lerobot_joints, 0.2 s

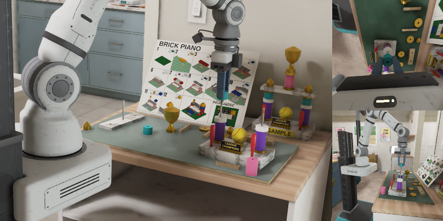R joints 23 23 106 0 51 55, 522 -200 185, 1 0 -100, 98 20 1, 27. Torso joints 485. Base. Camera -814 -917 568, 79 54 -28, 57 -82 5
{"j1.pos": 23.4, "j2.pos": 22.6, "j3.pos": 106.1, "j4.pos": 0.0, "j5.pos": 50.8, "j6.pos": 55.3, "grip.pos": 24, "t1.pos": 485.5, "forward.pos": 0.0, "left.pos": 0.0, "turn_left.pos": 0.0}

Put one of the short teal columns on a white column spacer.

{"j1.pos": 23.4, "j2.pos": 23.8, "j3.pos": 106.9, "j4.pos": 0.0, "j5.pos": 48.9, "j6.pos": 55.3, "grip.pos": 21, "t1.pos": 485.4, "forward.pos": 0.1, "left.pos": 0.0, "turn_left.pos": 0.0}
